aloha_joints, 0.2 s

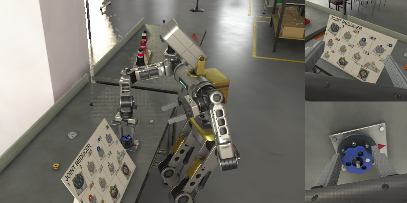R joints 79 14 -87 91 -100 90 -160, 426 -1 878, 0 0 -100, -83 55 0, 55. L joints 17 58 53 143 -101 96 18, 341 358 1210, 95 -11 -29, -14 -98 -10, 110. Torso joints 386. Base. Camera 791 1441 1951, -29 -82 -50, -95 32 2
[0.289, 1.012, 0.923, 2.488, -1.761, 1.680, 0.306, 1.00, 1.386, 0.250, -1.517, 1.584, -1.748, 1.578, -2.796, 0.50, 0.386, 0.000, 0.000, 0.000]

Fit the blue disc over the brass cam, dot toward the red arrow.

[0.288, 1.012, 0.923, 2.488, -1.761, 1.680, 0.306, 1.00, 1.381, 0.243, -1.525, 1.575, -1.753, 1.577, -2.789, 0.45, 0.386, 0.000, 0.000, 0.000]
